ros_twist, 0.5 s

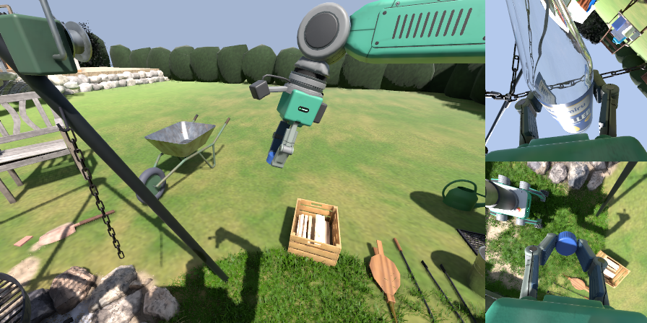R 497 -65 390, -1 28 -96, 100 3 0, 31. L 164 982 133, -7 98 19, -65 10 -76, 64. Base. Head 0 27. Camera 135 5 568, 89 0 -46, 0 -100 0

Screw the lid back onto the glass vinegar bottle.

right_twist: {linear: {x: 0.000, y: 0.000, z: 0.000}, angular: {x: 0.00, y: 0.00, z: 0.00}}
right_gripper: {position: 0.021}
left_twist: {linear: {x: 0.024, y: -0.003, z: 0.018}, angular: {x: 0.04, y: 0.21, z: 0.00}}
left_gripper: {position: 0.054}
cmd_vel: {linear: {x: 0.000, y: 0.000}, angular: {z: 0.000}}
head: {pan: 0.00, tilt: 0.00}
